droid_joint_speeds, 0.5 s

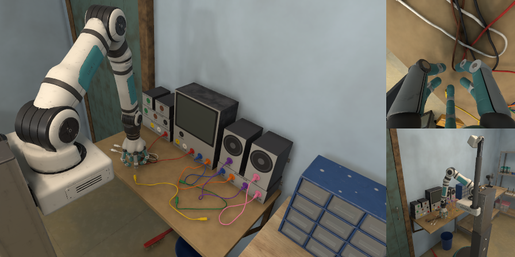R joints -26 49 122 -1 9 111, 418 171 36, 0 0 -100, 9 -100 0, 43, tips 0 -29 147, 28 -9 146, 17 24 146, -18 24 147, -28 -9 146. Torso joints 894. Base. Camera -96 -623 853, 63 55 -55, 69 -72 7

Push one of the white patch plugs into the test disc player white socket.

[0.00, 0.09, -0.04, -0.01, -0.04, 0.05, 0.73, 0.000, 0.000, 0.000, 0.000, 0.000, 0.000, 0.000, 0.000, 0.000, 0.000, 0.000, 0.000, 0.000, 0.000, 0.000, 0.000, 0.000, 0.000, 0.000]
